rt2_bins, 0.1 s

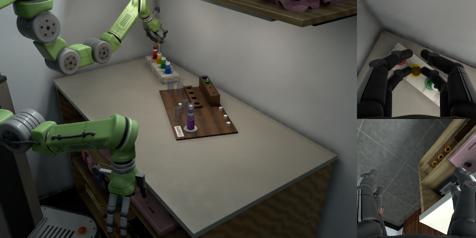R 580 -235 841, 0 0 -100, 0 100 0, 126, tips 18 -74 147, 18 74 147, -18 74 147, -18 -74 147. L 320 818 970, 18 57 -80, 95 -30 0, 12, tips 18 14 147, 18 -14 146, -18 -16 147, -18 16 147. Base. Camera 920 -890 1556, -25 83 -51, 96 28 -1

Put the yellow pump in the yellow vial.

0 128 128 128 128 128 128 0 128 128 128 128 128 128 128 128 128 128 128 128 128 128 120 128 128 128 229 128 128 128 128 128 128 128 129 128 128 128 128 128 128 128
